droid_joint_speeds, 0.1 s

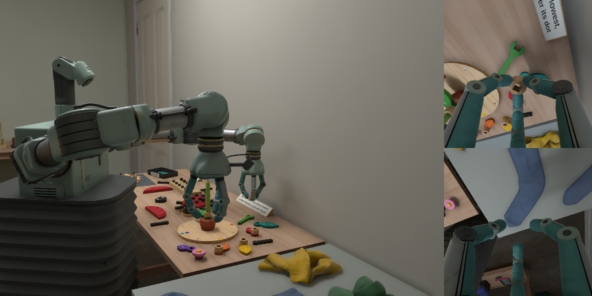R joints 115 46 -104 87 -112 118 -72, 528 -304 245, -1 0 -100, -31 -95 0, 43, tips 0 -30 147, 26 14 147, -25 15 146. L joints 90 38 -89 65 -126 111 28, 612 311 107, -1 -1 -100, 80 60 -1, 21, tips 0 18 145, 16 -9 146, -17 -10 146. Torso joints 313. Base. Camera 646 -1183 549, -10 98 -17, 99 10 1

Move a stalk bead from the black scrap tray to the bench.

[0.00, 0.00, 0.00, 0.01, 0.00, 0.00, 0.01, 0.70, 0.000, 0.000, 0.000, 0.000, 0.000, 0.000, 0.000, 0.000, 0.000, -0.18, -0.17, 0.09, -0.19, -0.08, -0.12, 0.58, 0.95, 0.000, 0.000, 0.000, 0.000, 0.000, 0.000, 0.000, 0.000, 0.000, 0.000, 0.000, 0.000, 0.00]
